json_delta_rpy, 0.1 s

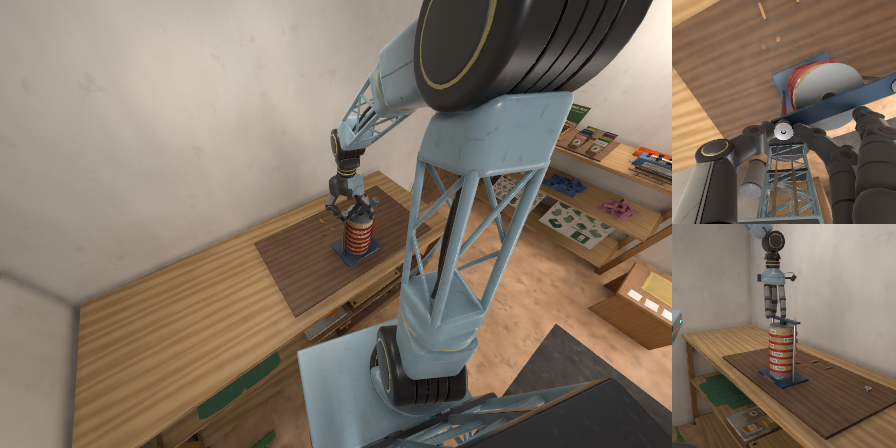R 568 -24 295, 0 0 -100, -13 -99 0, 21, tips 0 -24 175, 30 98 175, 0 21 178, -30 95 176. Head -17 48. Camera 16 180 885, 64 -20 -74, -29 -96 0

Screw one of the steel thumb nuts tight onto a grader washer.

{"arm": {"position": {"x": 0.8, "y": -0.4, "z": 0.0}, "rotation": {"roll": 0.0, "pitch": 0.0, "yaw": -8.8}, "grip": 0.04}}
